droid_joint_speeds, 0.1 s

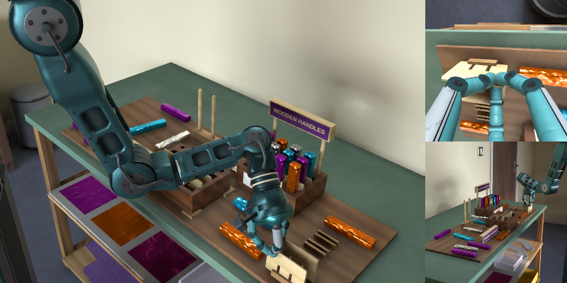R joints -1 12 91 -49 -96 -96, 470 -100 83, 9 -15 -98, 1 99 -15, 2, tips 0 -7 151, 6 3 151, -12 7 153. Torso joints 766. Base. Camera 141 -757 834, 23 81 -55, 97 -26 2

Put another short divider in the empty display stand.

[0.00, 0.01, 0.12, -0.01, -0.08, -0.10, 1.00, 0.000, 0.000, 0.000, 0.000, 0.000, 0.000, 0.000, 0.000, 0.000, 0.000, 0.000, 0.000, 0.00]
